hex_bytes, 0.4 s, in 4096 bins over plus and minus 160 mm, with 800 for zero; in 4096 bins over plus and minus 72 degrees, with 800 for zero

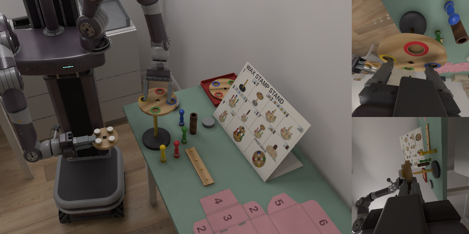R -318 1112 965, 97 0 24, 0 100 0, 11. L -79 1065 1151, -7 80 -59, 99 0 -12, 86. Base. Camera 1279, 0 71 70, 100 0 0

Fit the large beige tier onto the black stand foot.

8008007FC800800800FFF7047BC99D8F37F8945308800800800
